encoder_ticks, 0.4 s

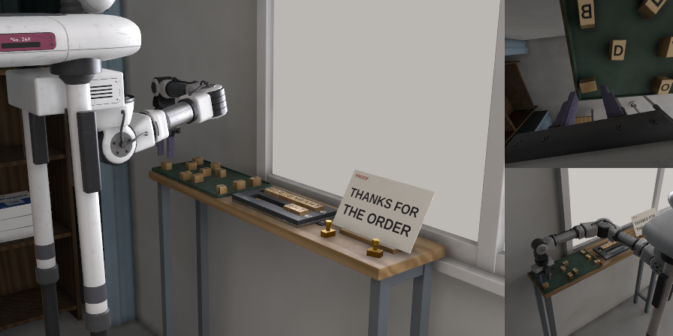R joints -8 99 -93 79 99 -89 79, 641 445 61, 0 0 -100, 13 -99 0, 42. Torso joints 681. Base. Camera -407 -1441 564, 58 77 -25, 80 -60 0
1952,3172,993,2944,3176,1036,2949,42,681,0,0,2048

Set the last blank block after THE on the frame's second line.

1952,3160,987,2945,3166,1045,2956,42,681,0,0,2048
